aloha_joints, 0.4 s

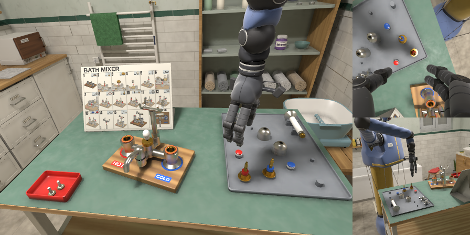R joints 118 42 -119 128 -70 9 53, 608 -207 186, 1 1 -100, -49 87 0, 83, tips 0 -59 177, 15 47 178, -15 46 178. Torso joints 709. Base. Camera 227 148 552, 78 -31 -54, -40 -92 -6
[2.057, 0.740, -2.082, 2.231, -1.217, 0.159, 0.923, 0.54, 0.000, -0.059, 0.177, 0.015, 0.047, 0.178, -0.015, 0.046, 0.178, 0.709, 0.000, 0.000, 0.000]

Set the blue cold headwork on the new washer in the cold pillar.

[2.047, 0.891, -2.165, 2.320, -1.220, 0.067, 0.725, 0.34, 0.000, -0.042, 0.177, 0.015, 0.032, 0.178, -0.015, 0.030, 0.178, 0.709, 0.000, 0.000, 0.000]
